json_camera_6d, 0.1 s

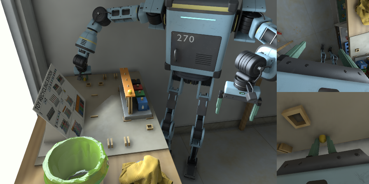R -386 -100 1541, -9 47 88, -99 9 -14, 25. L 365 82 812, -1 84 54, -94 -19 29, 110. Base. Camera 771, 1 -84 -54
{"right": {"position": [-0.386, -0.100, 1.541], "rotation": [0.145, 0.880, -0.452, -0.986, 0.089, -0.143], "gripper": 0.025}, "left": {"position": [0.365, 0.082, 0.812], "rotation": [-0.352, 0.501, -0.791, -0.936, -0.193, 0.295], "gripper": 0.110}, "base": [0.000, 0.000, 0.000]}

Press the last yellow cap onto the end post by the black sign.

{"right": {"position": [-0.386, -0.100, 1.541], "rotation": [0.145, 0.880, -0.453, -0.986, 0.089, -0.144], "gripper": 0.000}, "left": {"position": [0.365, 0.082, 0.811], "rotation": [-0.352, 0.501, -0.791, -0.936, -0.193, 0.294], "gripper": 0.110}, "base": [0.000, 0.000, 0.000]}
